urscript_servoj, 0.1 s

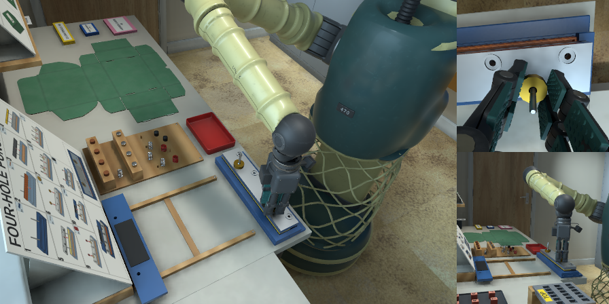R joints 117 22 68 110 -69 -71 -64, 633 65 70, -1 1 -100, 60 80 0, 25. Torso joints 441. Base. Camera 1132 301 756, -55 -45 -70, -70 71 11
servoj([2.0405, 0.3788, 1.1798, 1.9130, -1.1984, -1.2438, -1.1147])
rq_move(198)
set_torso([0.441])
set_base([0.000, 0.000, 0.0000])

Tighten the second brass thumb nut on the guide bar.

servoj([2.0871, 0.3547, 1.1252, 1.9103, -1.1574, -1.2018, -0.6863])
rq_move(218)
set_base([0.000, 0.000, 0.0001])
